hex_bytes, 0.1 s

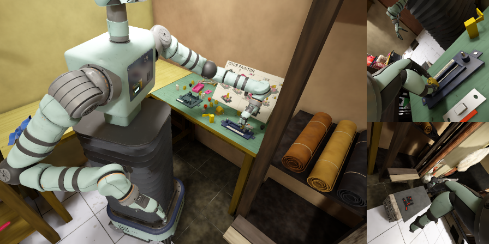R -110 659 307, 0 100 0, 95 0 -30, 81, tips 13 -10 103, 18 89 104, 3 90 105. L 314 676 788, 1 100 -1, 69 0 72, 8, tips 14 -25 104, 14 -53 105, 5 -38 53. Base. Camera 725, 0 64 77, 100 0 0

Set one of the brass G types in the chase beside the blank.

8008008008008008000008008008008008008008008008007F1804826800800800FFF800800800800800800800800800800800800
